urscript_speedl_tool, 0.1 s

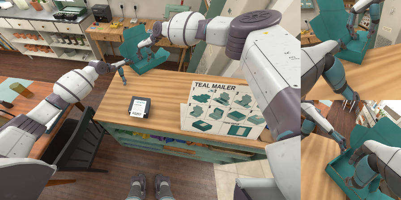R -45 528 748, 0 100 -1, -86 0 51, 45, tips 21 26 153, 30 91 155, 6 91 154. L -157 600 645, 53 85 1, -19 13 -97, 119, tips 21 44 130, 33 -160 130, 4 -163 128. Base. Head 0 56. Camera 646, 0 83 56, 100 0 0

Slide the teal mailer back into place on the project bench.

speedl(in_tool([0.003, -0.002, 0.096, 0.00, 0.00, 0.00]), a=5) # right
rq_move(159) # right
set_thumb([0.000, 0.000, 0.000]) # right
set_index([0.000, 0.000, 0.000]) # right
set_middle([0.000, 0.000, 0.000]) # right
speedl(in_tool([0.000, 0.000, 0.000, 0.00, 0.00, 0.00]), a=5) # left
rq_move(0) # left
set_thumb([0.000, 0.000, 0.000]) # left
set_index([0.000, 0.000, 0.000]) # left
set_middle([0.000, 0.000, 0.000]) # left
set_base([0.000, 0.000, 0.00])
set_head([0.00, 0.00])
